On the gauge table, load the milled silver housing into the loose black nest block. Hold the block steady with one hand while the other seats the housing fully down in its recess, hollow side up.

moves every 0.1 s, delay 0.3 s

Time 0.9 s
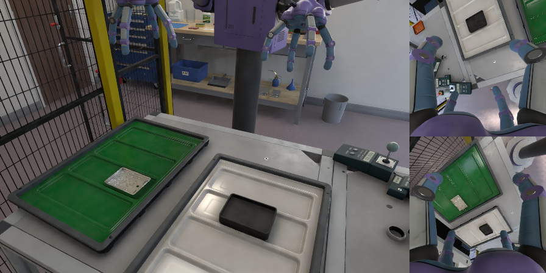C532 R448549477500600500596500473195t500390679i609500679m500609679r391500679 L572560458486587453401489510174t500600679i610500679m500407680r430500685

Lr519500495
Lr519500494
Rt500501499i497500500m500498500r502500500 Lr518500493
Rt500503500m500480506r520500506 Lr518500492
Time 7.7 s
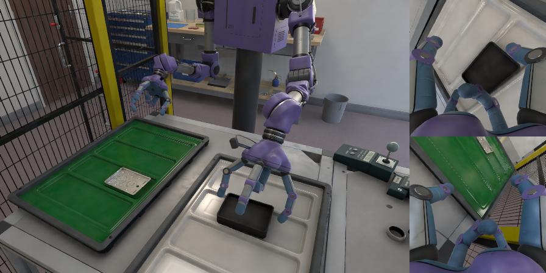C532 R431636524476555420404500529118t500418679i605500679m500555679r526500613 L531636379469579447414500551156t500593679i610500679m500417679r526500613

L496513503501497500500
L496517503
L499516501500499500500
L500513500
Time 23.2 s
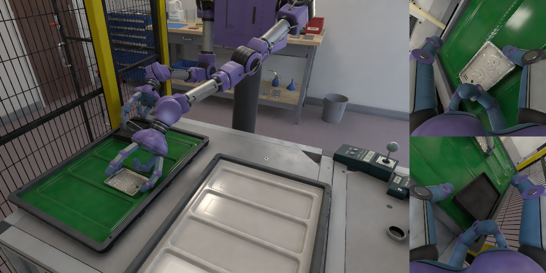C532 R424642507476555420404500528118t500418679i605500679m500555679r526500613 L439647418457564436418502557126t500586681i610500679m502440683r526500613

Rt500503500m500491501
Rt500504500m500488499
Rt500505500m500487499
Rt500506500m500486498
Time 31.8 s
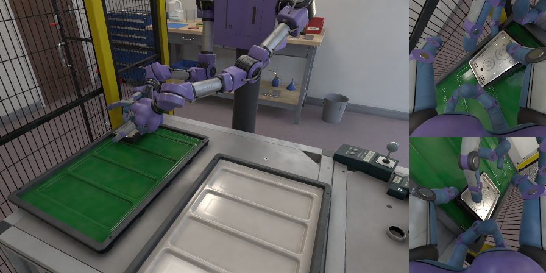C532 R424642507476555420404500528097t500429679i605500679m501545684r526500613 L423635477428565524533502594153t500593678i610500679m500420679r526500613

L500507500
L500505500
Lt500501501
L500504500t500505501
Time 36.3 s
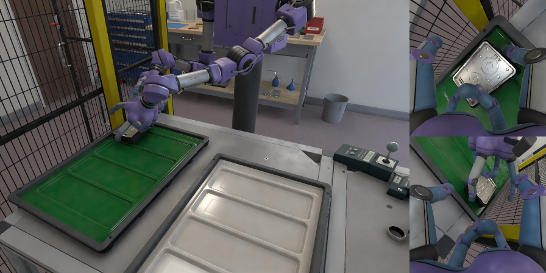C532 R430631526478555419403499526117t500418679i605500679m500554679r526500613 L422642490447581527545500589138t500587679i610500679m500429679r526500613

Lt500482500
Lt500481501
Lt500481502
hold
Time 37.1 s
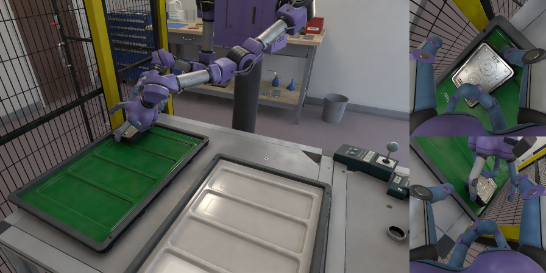C532 R430631526478555419403499526117t500418679i605500679m500554679r526500613 L422642490447581527545500589136t500581679i610500679m501426680r526500613

L503483494500498500500
L507479489500495500500
L513479481500492500500
L518482474500490500500
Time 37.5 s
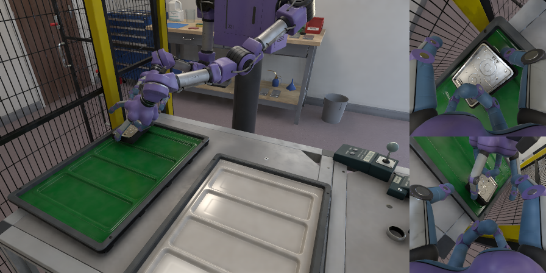C532 R430631526478555419403499526117t500418679i605500679m500554679r526500613 L422640490447581526545500589136t500580680i610500679m499425680r526500613

L522486466500488500500
L526489461501485500500
L530490457501484500500
L533492455500483500500
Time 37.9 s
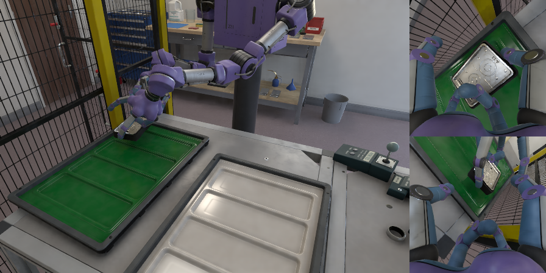C532 R430631526478555419403500526117t500418679i605500679m500554679r526500613 L428632481444581519533500594136t500580680i610500679m499425680r526500613

L535493454499483500500
L536495456500483500500
L536496456500484500500
L537497456500484500500
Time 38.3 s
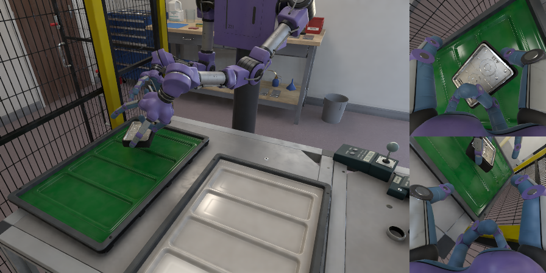C532 R430631526478555419403500525117t500418679i605500679m500554679r526500613 L440629462441581506510500599136t500580680i610500679m499425680r526500613

L538497457499484500500
L539497458499484500500
L539498459499484499500
L540499459500484499500
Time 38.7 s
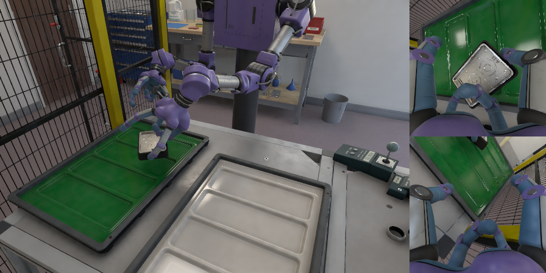C532 R430631526478555419403500525117t500418679i605500679m500554679r526500613 L456628443441581493486499599136t500580680i610500679m499425680r526500613

L541499460500484500500
L542500460499484500500
L543501462499485500500
L543500463499485500500
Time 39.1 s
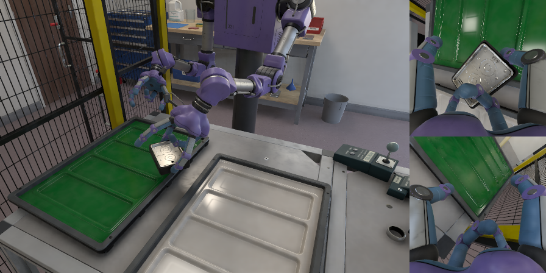C532 R430631526478555419403500525117t500418679i605500679m500554679r526500613 L472628425445581479464499593136t500580680i610500679m499425680r526500613

L544501463500485500500
L544502464500485500500
L543503466499485500500
L542503469499486500500
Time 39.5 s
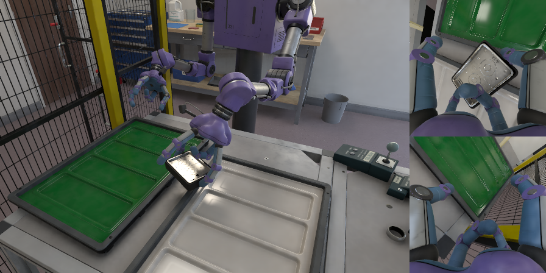C532 R430631526478555419403500525117t500418679i605500679m500554679r526500613 L490628409451581467444500583136t500580680i610500679m499425680r526500613

L539505472499487499500
L537506474500488499500
L534506477499489500500
L531507480499490500500
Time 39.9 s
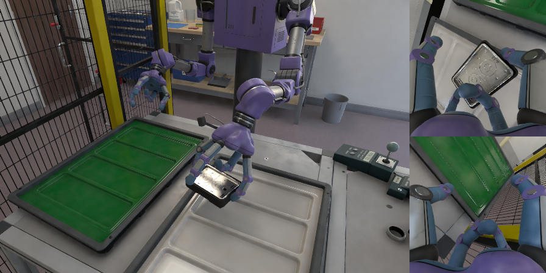C532 R430631526478555419403500526117t500418679i605500679m500554679r526500613 L508630394459581458428500570136t500580680i610500679m499425680r526500613

L528509483499491500500
L523510485500493500500
L519513488500494499500
L514514492499496499500
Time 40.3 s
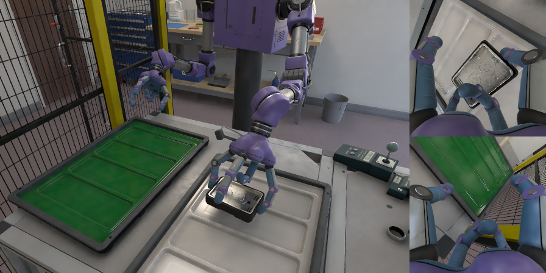C532 R430631526478555419403499526117t500418679i605500679m500554679r526500613 L522634385466581452419500558136t500580680i610500679m498425680r526500613

L509514496499497500500
L506513498
L502510499
L501507500
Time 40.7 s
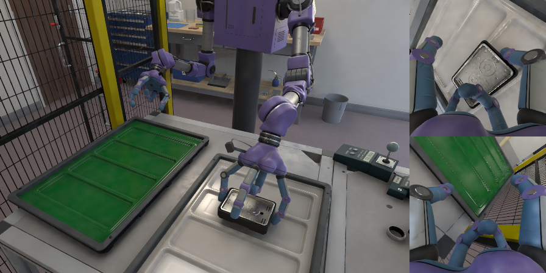C532 R430631526478555419403499526117t500418679i605500679m500554679r526500613 L530640380470581450414500552136t500580680i610500679m498425680r526500613

L500503501
hold
hold
Lt500515499m500493500
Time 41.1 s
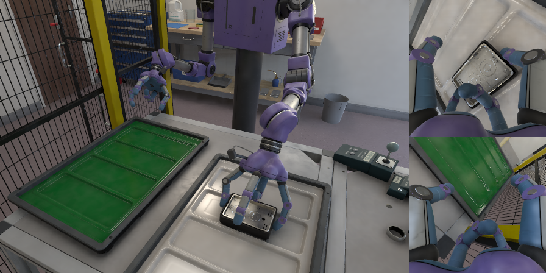C532 R430631526478555419403499526117t500418679i605500679m500554679r526500613 L531644379470581449414500551136t500580680i610500679m499425680r526500613

Lt500520498m500489500
L500500500t500525495m500485499
L500502500t500515498m500492499
Lt500499501m500501499
L500501500t500490502m500505499
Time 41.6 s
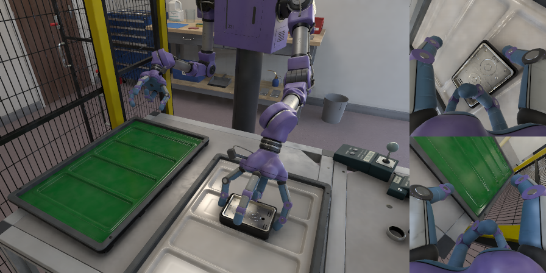C532 R430631526478555419403499526117t500418679i605500679m500554679r526500613 L531644380470581449414500551150t500591679i610500679m500421680r526500613

Lt500489502
hold
hold
L501489501497500501500t500499500
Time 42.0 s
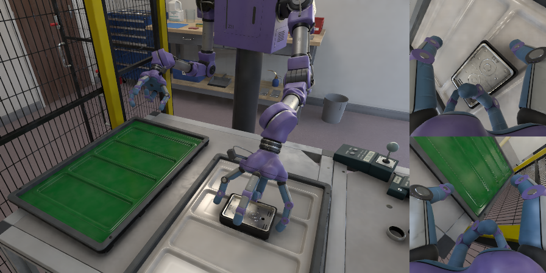C532 R430631526478555419403499526117t500418679i605500679m500554679r526500613 L531644379470581449414500551164t500599678i610500679m500415679r526500613

L503477503493500503500
L506466509489500506500
L509462515487500508500
L511462519486500508500
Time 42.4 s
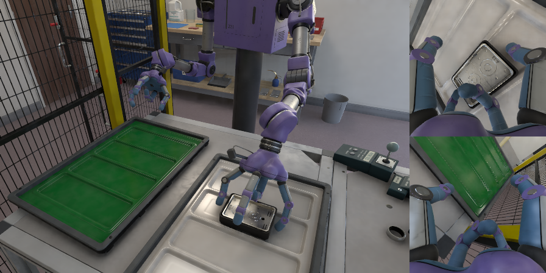C532 R430631526478555419403499526117t500418679i605500679m500554679r526500613 L531643379470580448414501551156t500593679i610500679m500417679r526500613

L511467520487500508500
L509476517490501506500
R501500500501500500500 L507483514493501505500
L504491508
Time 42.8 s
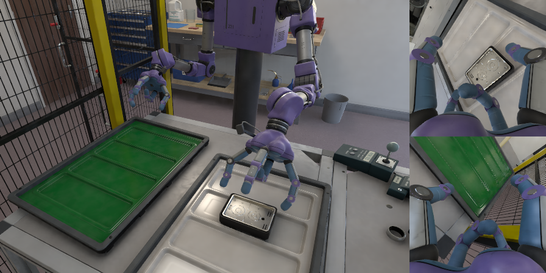C532 R430631526479555419403500525117t500418679i605500679m500554679r526500613 L534627385463566435414502550156t500593679i610500679m500417679r526500613

R500499500500500500500 L502497503
hold
L500500500499500500500
hold
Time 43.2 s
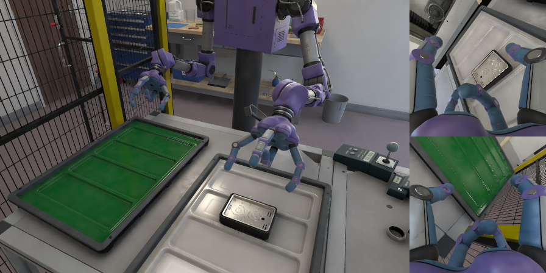C532 R431631526479555419403500525117t500418679i605500679m500554679r526500613 L537619390459556428414501550156t500593679i610500679m500417679r526500613

L500500500500500500500
hold
hold
hold
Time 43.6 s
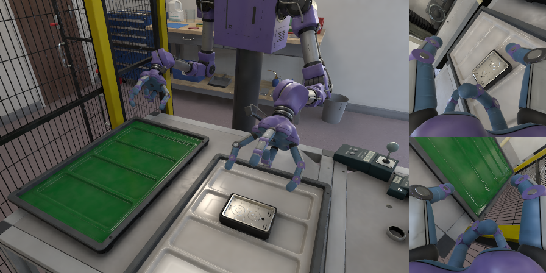C532 R431631526479555419403500525117t500418679i605500679m500554679r526500613 L537619390459556428414501550156t500593679i610500679m500417679r526500613

hold
hold
hold
hold
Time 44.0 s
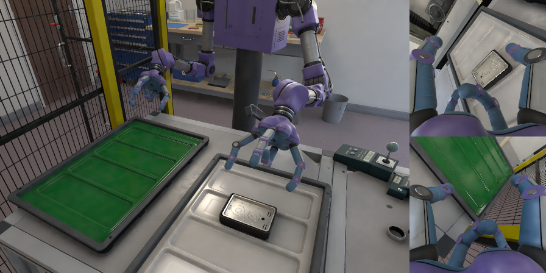C532 R431631526479555419403500525117t500418679i605500679m500554679r526500613 L537619390459556428414501551156t500593679i610500679m500417679r526500613

hold
hold
hold
hold
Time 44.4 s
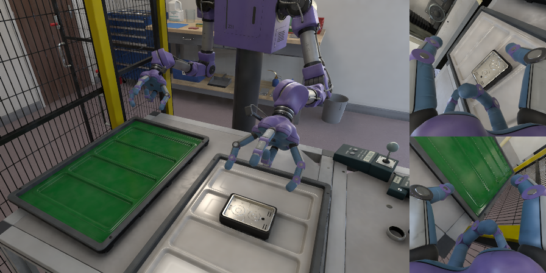C532 R431631526479555419403500525117t500418679i605500679m500554679r526500613 L537619390459556428414501551156t500593679i610500679m500417679r526500613

done
